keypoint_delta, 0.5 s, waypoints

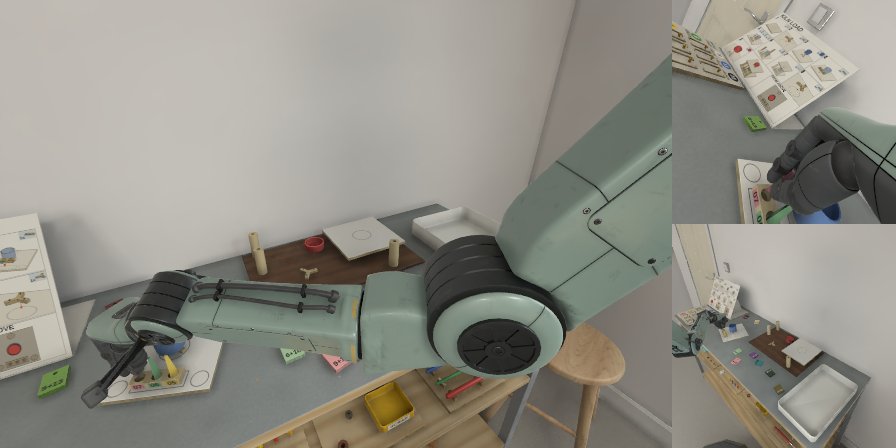R -372 436 346, -21 96 15, -86 -26 45, 0, tips 19 47 149, 31 60 150, 8 61 150, -13 49 73. Base. Camera 500, -2 46 89, 100 5 0

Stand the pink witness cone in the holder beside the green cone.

R502508499505501499497499503t500504499i499498500m500499499r500499501
